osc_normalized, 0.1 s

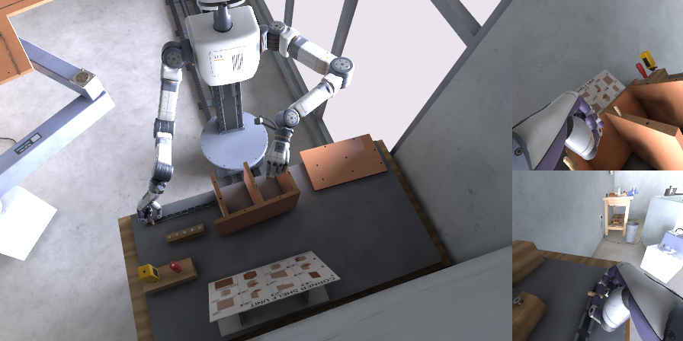R 678 -461 27, 64 5 -77, 8 -100 0, 0, tips 18 35 106, 19 54 108, 6 43 74, -10 41 66, -22 39 60. L 683 27 230, 46 -32 -83, -77 33 -55, 0, tips 21 -44 80, 17 -48 125, 6 -44 74, -10 -40 66, -22 -39 60. Base. Camera 1191 -153 1412, -41 11 -90, 25 97 0

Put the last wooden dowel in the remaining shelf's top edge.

[0.002, 0.002, 0.014, 0.000, 0.000, 0.000, 0.99, 0.000, 0.009, -0.001, 0.000, 0.000, 0.000, 0.000, -0.001, -0.010, 0.000, 0.000, -0.010, 0.001, 0.000, -0.009, 0.000, 0.000, 0.000, 0.000, 0.000, 0.000, 1.00, 0.000, 0.000, 0.000, 0.000, 0.000, 0.000, 0.000, 0.000, 0.000, 0.000, 0.000, 0.000, 0.000, 0.000, 0.000, 0.000, 0.000, 0.000]
